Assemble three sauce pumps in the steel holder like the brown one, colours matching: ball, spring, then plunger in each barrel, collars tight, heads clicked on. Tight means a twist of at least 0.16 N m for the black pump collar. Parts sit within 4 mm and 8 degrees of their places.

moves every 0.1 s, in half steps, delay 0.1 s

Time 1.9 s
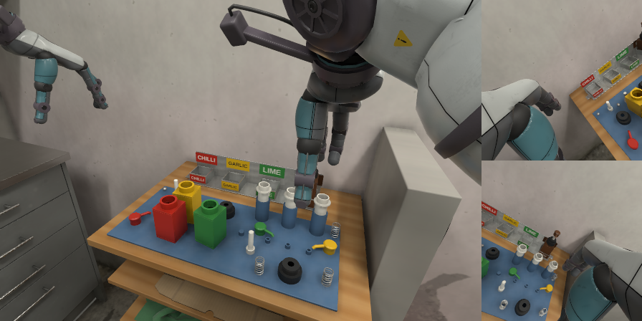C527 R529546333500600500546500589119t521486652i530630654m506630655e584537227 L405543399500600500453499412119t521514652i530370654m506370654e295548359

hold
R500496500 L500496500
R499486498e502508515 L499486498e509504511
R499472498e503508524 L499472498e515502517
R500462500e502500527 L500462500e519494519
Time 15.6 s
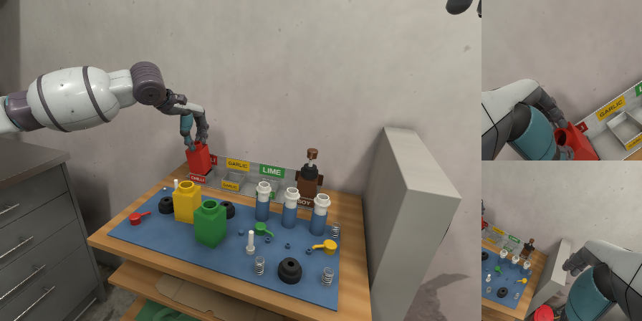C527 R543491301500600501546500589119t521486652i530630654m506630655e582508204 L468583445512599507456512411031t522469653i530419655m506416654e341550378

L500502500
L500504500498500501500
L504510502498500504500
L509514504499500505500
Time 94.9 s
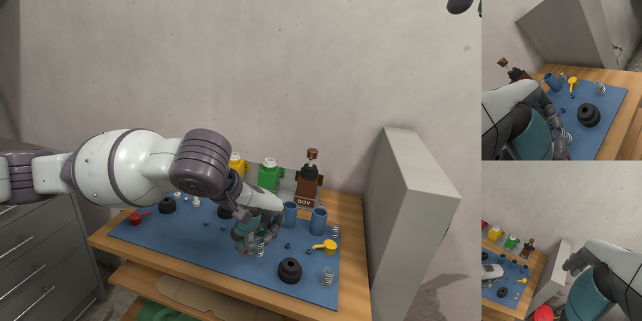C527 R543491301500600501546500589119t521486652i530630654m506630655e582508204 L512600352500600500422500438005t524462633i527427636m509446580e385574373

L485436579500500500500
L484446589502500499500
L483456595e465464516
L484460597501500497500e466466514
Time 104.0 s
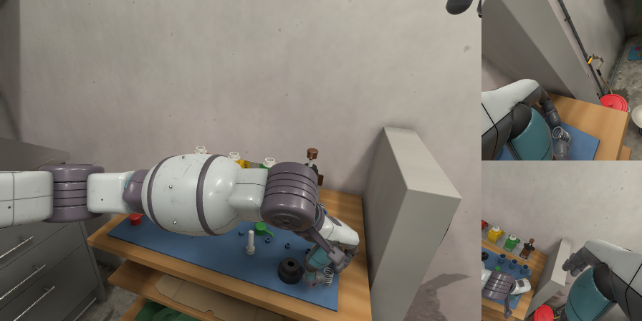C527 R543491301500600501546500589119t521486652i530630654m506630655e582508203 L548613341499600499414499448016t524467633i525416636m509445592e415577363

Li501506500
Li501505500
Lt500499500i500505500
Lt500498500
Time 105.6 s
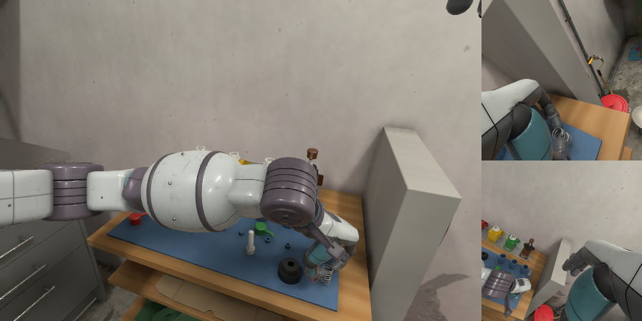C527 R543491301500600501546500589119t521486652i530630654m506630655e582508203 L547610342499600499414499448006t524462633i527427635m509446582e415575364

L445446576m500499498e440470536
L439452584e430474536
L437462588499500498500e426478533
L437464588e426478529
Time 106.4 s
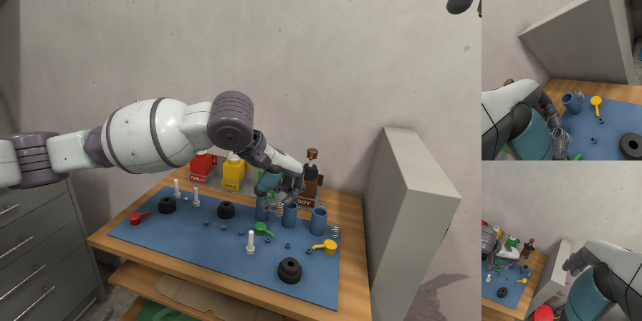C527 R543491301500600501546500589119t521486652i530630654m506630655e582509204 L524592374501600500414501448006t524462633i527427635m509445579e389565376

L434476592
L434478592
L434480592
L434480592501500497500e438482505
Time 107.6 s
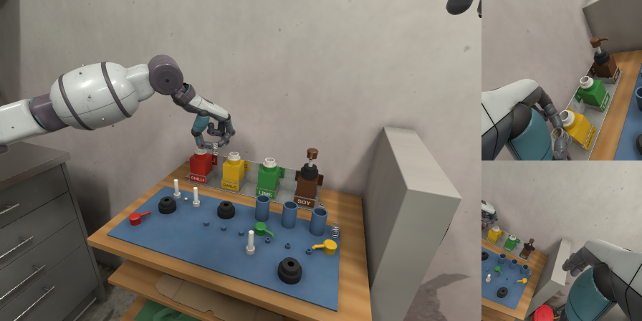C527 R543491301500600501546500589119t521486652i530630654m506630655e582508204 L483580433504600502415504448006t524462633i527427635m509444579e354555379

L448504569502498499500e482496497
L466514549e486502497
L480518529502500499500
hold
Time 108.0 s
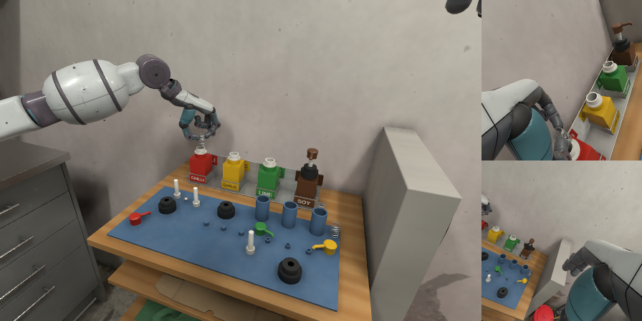C527 R543491301500600501546500589119t521486652i530630654m506630655e582508203 L472581447505600503415505447006t524462633i527427635m509444579e350554379

hold
hold
hold
L500504500494500506500
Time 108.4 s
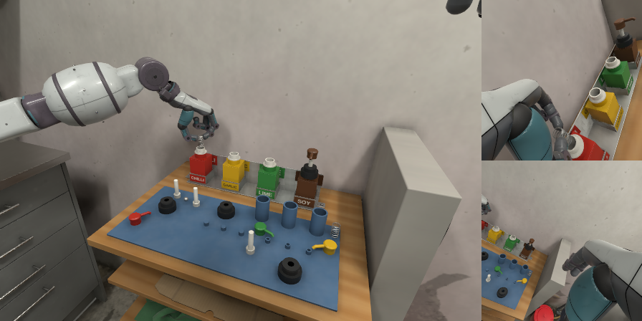C527 R543491301500600501546500589119t521486652i530630654m506630655e582508204 L471582449505600503415506447006t524462633i527427635m509444579e349554379

L502506499490500511500
L503508498494500509500
L502510499
L499512498
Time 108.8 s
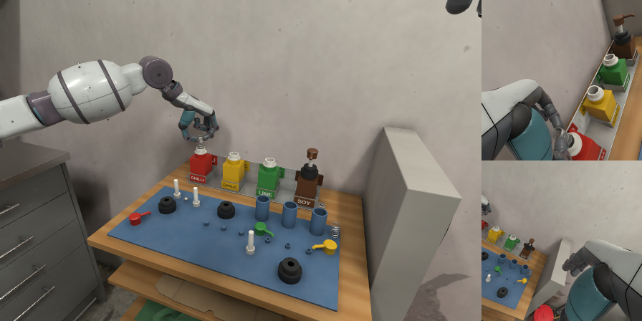C527 R543491301500600501546500589119t521486652i530630654m506630655e582508204 L471583448500600499415499447006t524462633i527427635m509444579e352553379

L497510499
L498508501
hold
hold
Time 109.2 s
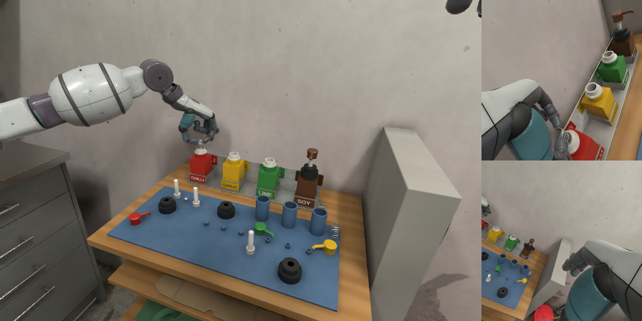C527 R543491301500600501546500589119t521486652i530630654m506630655e582508204 L470586448500600499415499447006t524462633i527427635m509444579e352554379

hold
L502512499
L500522500
L500520500
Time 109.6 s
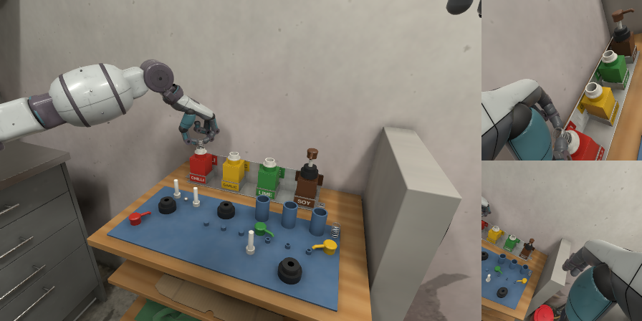C527 R543491301500600501546500589119t521486652i530630654m506630655e582508204 L471586448500600499415499447006t524462633i527427635m509444579e352554379

hold
hold
hold
Lt500497499i500503499
Lt499500500i500501500
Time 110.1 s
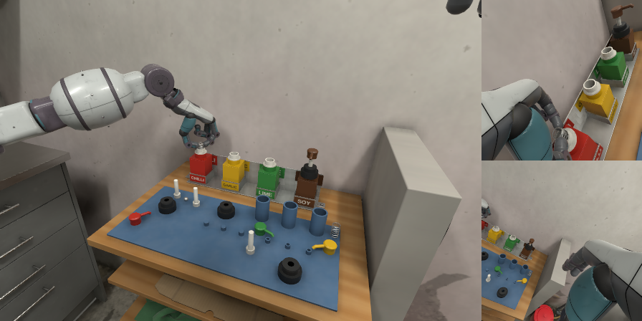C527 R543491301500600501546500589119t521486652i530630654m506630655e582508204 L471589448500600499415499447006t524462633i527427635m509444579e352555379

Lt500501500i500499500
hold
Lt501501500i500499500
Lt500501500i500499500
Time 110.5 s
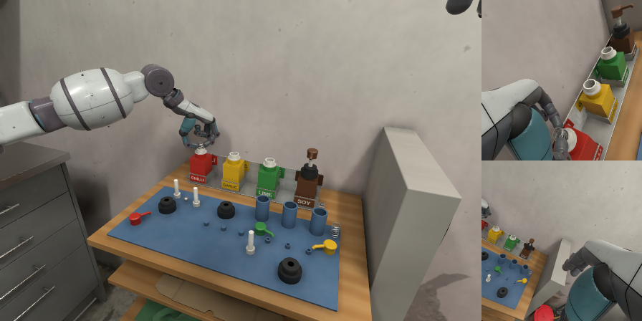C527 R543491301500600501546500589119t521486652i530630654m506630655e582508204 L471589448500600499415499447009t524463633i527425636m509444579e352555379

Lt500506501i499495499m500500501
Lt500506500i499491499m500501506
Lt500503499i499494499m500502509
Lt500499499m500502509
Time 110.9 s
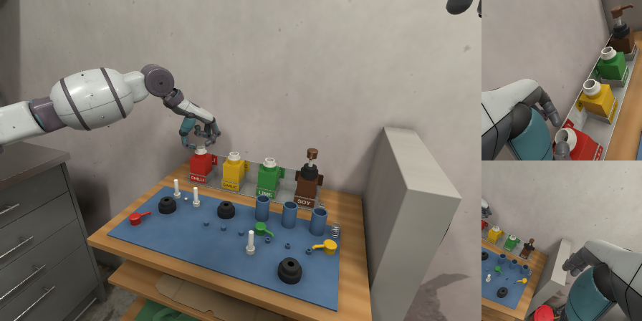C527 R543491301500600501546500589119t521486652i530630654m506630655e582508204 L471589448500600499415499447017t524469634i526419635m509445582e352555379

Lt500497500m500500507
Lm500500505
Lt500498500
hold
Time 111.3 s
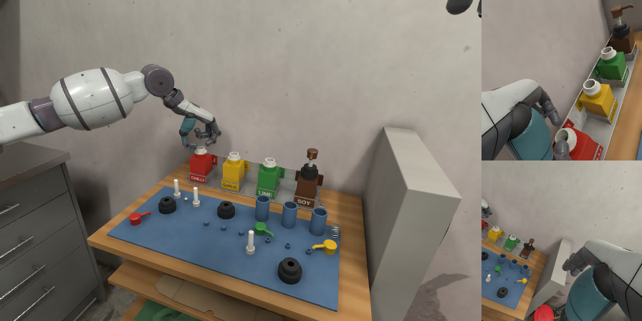C527 R543491301500600501546500589119t521486652i530630654m506630655e582508204 L471589448500600499415499447015t524467633i526418635m509446591e352555379

Lm500500501
L497492495
L491476485500496500500
L481474465500490500500
L467486438500486500500
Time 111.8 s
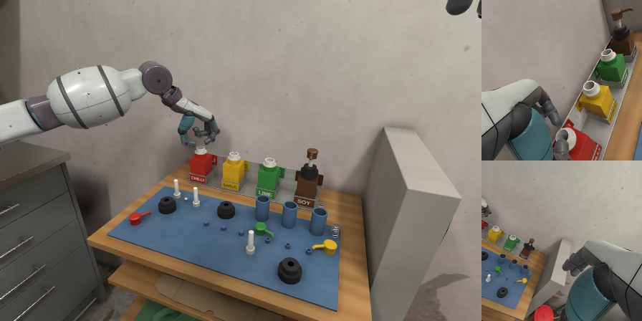C527 R543491301500600501546500589119t521486652i530630654m506630655e582508204 L470586446500600499416499445013t524465633i526418635m509446593e351555379

L457506421500482500500e425504480
L453518416500480500500e423506477
L456534419500480500500e431512474
L459548424498482501500e439518474
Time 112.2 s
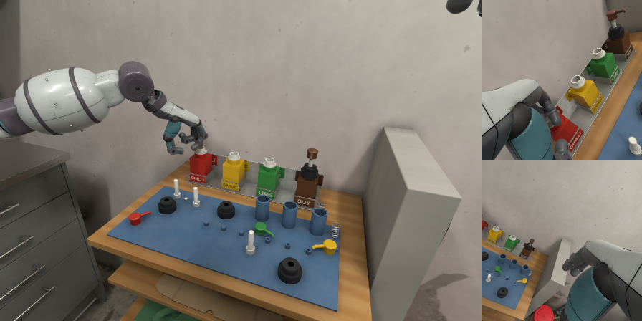C527 R543491301500600501546500589119t521486652i530630654m506630655e582508203 L461587430500600500424500435013t524465633i526418635m509446593e337555375

L468552440498486501500
L478554460498490501500
L488544477
L495522491
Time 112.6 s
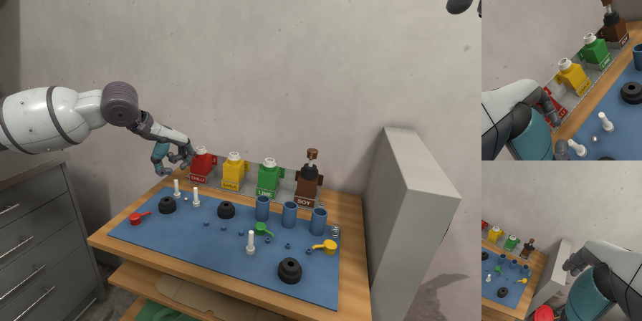C527 R543491301500600501546500589119t521486652i530630654m506630655e582508203 L455598419500600500431500428013t524465633i526418635m509446593e326560370

hold
hold
hold
L502520499
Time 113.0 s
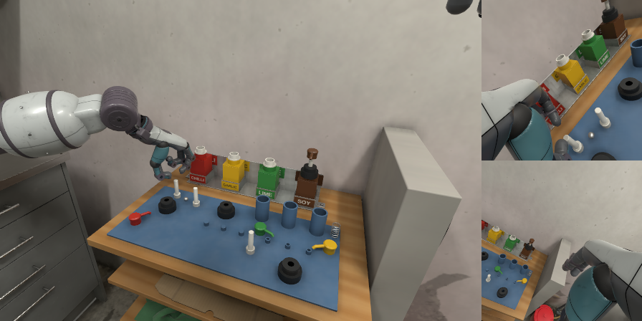C527 R543491301500600501546500589119t521486652i530630654m506630655e582508203 L454600418500600500431500428013t524465633i526418635m509446593e325561369

L503540501500498500500
L501544502
L501532502
L499518498
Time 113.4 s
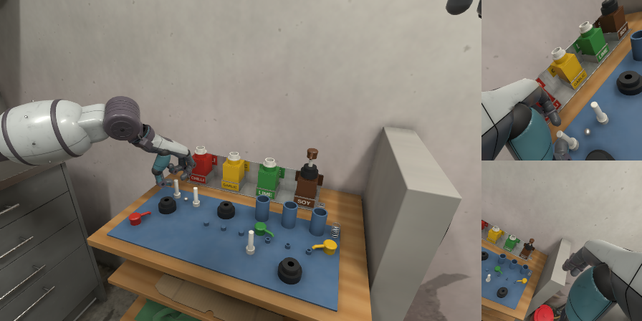C527 R543491301500600501546500589119t521486652i530630654m506630655e582508203 L455606419500600499432500427013t524465633i526418635m509446593e325563368

L499508498
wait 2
Lt500499500i500501500
Lt500496500i501504500
hold
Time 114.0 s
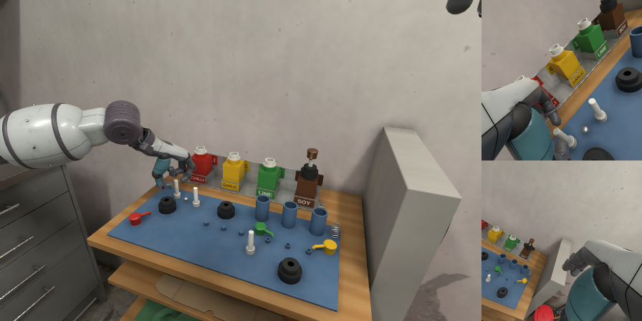C527 R543491301500600501546500589119t521486652i530630654m506630655e582508203 L455608418500600500431500427013t524465633i526418635m509446593e325565368

Li500504500
Lt500498500i500504500
Li500504500
Lt500498500i501504500
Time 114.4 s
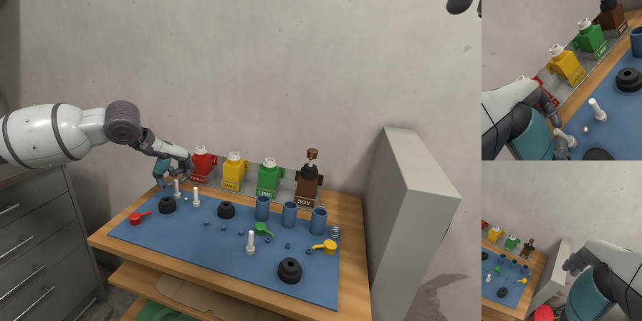C527 R543491301500600501546500589119t521486652i530630654m506630655e582508203 L455608418500600500431500427007t524461633i526423635m509446593e325565368

Lt500497500i501504500
Lt500497500i501504501
Lt500496500i500504501
Lt500496500i500505500
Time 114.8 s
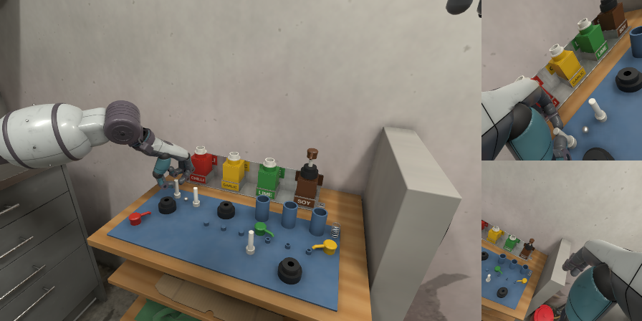C527 R543491301500600501546500589119t521486652i530630654m506630655e582508203 L455608418500600500431500427002t524459633i527428635m509446593e325565368

Lt500500499i500501499
Lt500498498i500502498m500500498
Lt501496497i501504497m500501496
Lt501495498
